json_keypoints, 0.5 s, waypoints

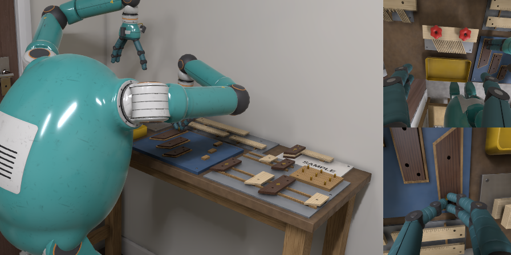R 494 -13 28, -3 6 -100, 2 100 6, 0, tips 0 -8 145, 12 8 147, -12 4 145. L 439 198 237, 0 0 -100, 0 -100 0, 126, tips 0 75 145, 12 -74 147, -12 -74 147. Base. Camera -848 -1065 640, 75 56 -34, 61 -79 5
{"right": {"points": [498.2, -20.9, 147.9, 494.2, -23.3, 27.6, 494.6, -3.3, 28.8], "thumb": [0.0, -7.5, 144.9], "index": [11.5, 7.8, 147.2], "middle": [-11.5, 4.3, 144.9]}, "left": {"points": [438.7, 197.8, 356.8, 438.6, 125.2, 236.5, 438.7, 271.3, 237.0], "thumb": [0.0, 75.1, 145.4], "index": [11.5, -74.0, 146.6], "middle": [-11.5, -74.0, 146.6]}, "base": [0.0, 0.0, 0.000]}

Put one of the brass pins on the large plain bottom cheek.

{"right": {"points": [498.2, -20.9, 147.7, 494.1, -28.8, 27.1, 494.7, 2.1, 29.0], "thumb": [0.0, -14.6, 145.4], "index": [11.5, 13.3, 146.9], "middle": [-11.5, 12.5, 146.4]}, "left": {"points": [438.7, 197.6, 356.9, 438.6, 125.0, 236.6, 438.7, 271.1, 237.1]}, "base": [0.0, -0.1, 0.000]}
